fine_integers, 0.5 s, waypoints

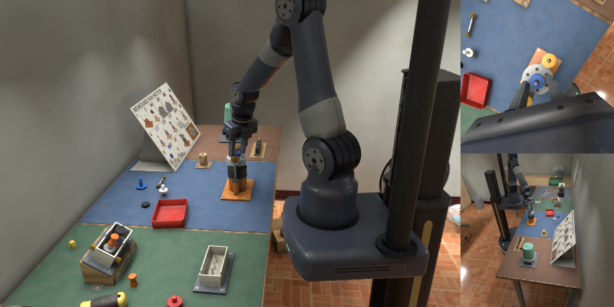R 286 -329 153, 14 -20 -97, -82 -57 0, 38. Base. Camera 309 860 668, 0 -92 -40, -100 2 -5
28619,-32920,15330,26660,-13972,3332,3782,0,0,0

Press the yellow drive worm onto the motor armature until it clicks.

34370,-29488,19694,27262,-12899,3445,4782,-1,-3,0
